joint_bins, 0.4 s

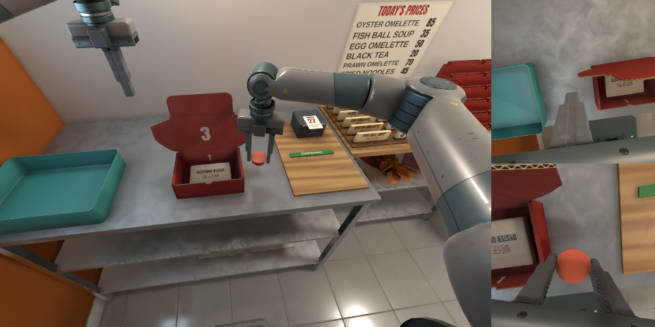R joints 88 29 -89 97 -92 90 -96, 621 -117 942, -1 0 -100, -28 -96 0, 53. L joints 109 29 -95 67 103 -100 38, 723 241 1148, 0 0 -100, -1 -100 0, 0. Torso joints 702. Base. Head -7 46. Camera 137 -10 1428, 69 -9 -72, -13 -99 0

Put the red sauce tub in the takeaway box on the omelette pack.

127 88 128 85 126 127 83 102 128 128 128 128 128 128 128 0 128 128 128 128 128 128
